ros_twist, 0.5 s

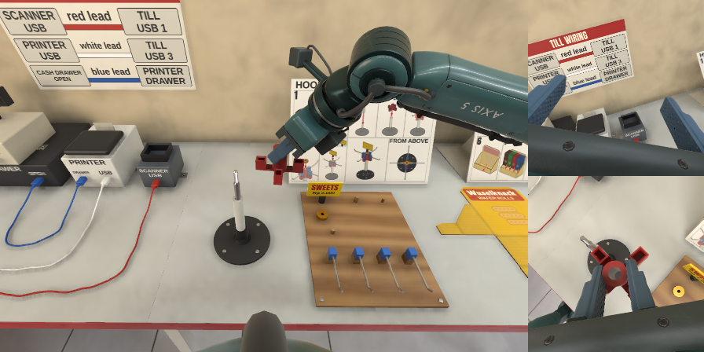R 474 -30 273, 35 46 -82, 79 -61 -1, 24. L 387 362 446, 98 -18 -7, -19 -88 -44, 110. Base. Head 0 42. Camera 113 0 541, 74 0 -67, 0 -100 0

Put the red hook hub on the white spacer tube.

right_twist: {linear: {x: -0.024, y: 0.091, z: 0.007}, angular: {x: 0.02, y: 0.00, z: 0.18}}
right_gripper: {position: 0.000}
left_twist: {linear: {x: 0.000, y: 0.000, z: 0.000}, angular: {x: 0.00, y: 0.00, z: 0.00}}
left_gripper: {position: 0.110}
cmd_vel: {linear: {x: 0.000, y: 0.000}, angular: {z: 0.000}}
head: {pan: 0.00, tilt: 0.00}
